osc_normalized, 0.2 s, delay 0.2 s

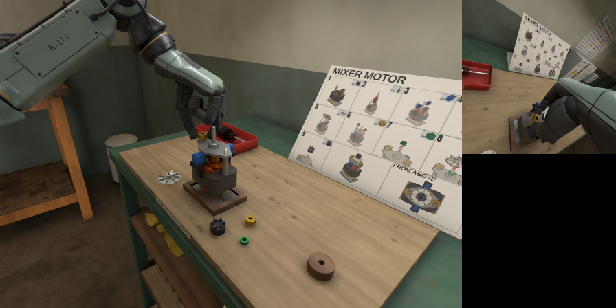R 618 156 158, 0 0 -100, 94 -33 0, 7, tips 18 38 149, 21 75 150, 8 54 76, -13 51 67. Camera 524 -346 350, 27 86 -43, 96 -29 2

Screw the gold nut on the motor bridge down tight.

[0.002, -0.001, 0.005, 0.001, 0.002, 0.441, 0.77, -0.003, -0.025, -0.004, -0.003, 0.019, -0.003, 0.000, 0.000, 0.000, 0.000, 0.000, 0.000]
